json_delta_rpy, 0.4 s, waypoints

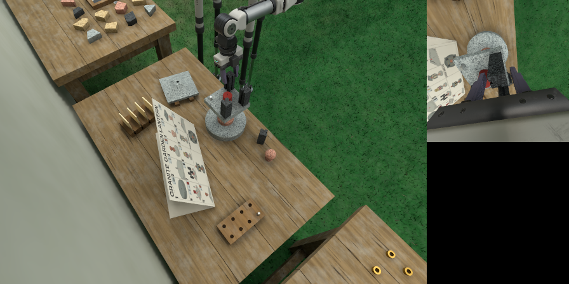R 622 229 261, 10 17 -98, -87 49 0, 52. Base. Camera 1306 448 1042, -42 -18 -89, -40 92 0

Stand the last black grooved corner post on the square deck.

{"arm": {"position": {"x": 1.7, "y": 6.2, "z": 28.5}, "rotation": {"roll": 0.1, "pitch": -0.5, "yaw": -0.8}}, "base": {"forward": 0.2, "left": -0.7, "turn_left": 0.0}}
